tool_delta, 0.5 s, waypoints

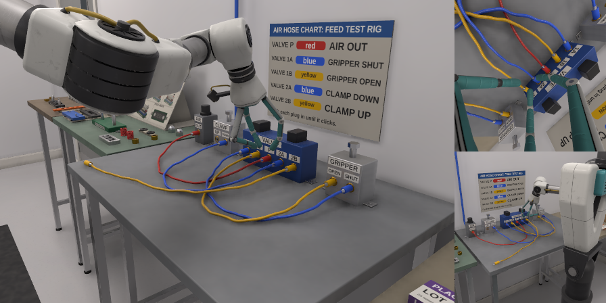R 89 281 899, 27 91 31, 60 -41 69, 34, tips 0 -27 168, 19 11 200, -19 11 199. Base. Camera 1227, 0 31 95, 100 1 0

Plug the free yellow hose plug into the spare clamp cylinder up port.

R683416463500531434499t500500500i501499500m500500500 B500500500
